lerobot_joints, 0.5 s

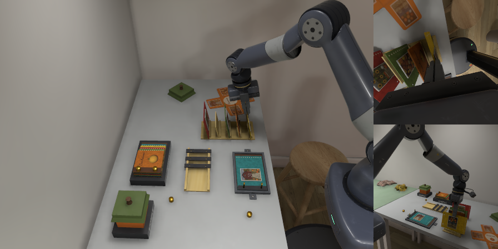R joints 40 52 71 -9 65 49, 425 -348 113, -20 -2 -98, -97 -10 21, 1. Torso joints 521. Base. Camera 475 604 869, 15 -74 -66, -99 -16 -5
{"j1.pos": 40.0, "j2.pos": 52.4, "j3.pos": 71.0, "j4.pos": -9.3, "j5.pos": 65.1, "j6.pos": 48.9, "grip.pos": 1, "t1.pos": 521.2, "forward.pos": 0.0, "left.pos": 0.0, "turn_left.pos": 0.0}

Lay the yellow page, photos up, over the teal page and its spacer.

{"j1.pos": 32.2, "j2.pos": 43.8, "j3.pos": 83.7, "j4.pos": -8.4, "j5.pos": 62.2, "j6.pos": 56.6, "grip.pos": 2, "t1.pos": 521.1, "forward.pos": 0.0, "left.pos": 0.0, "turn_left.pos": 0.0}
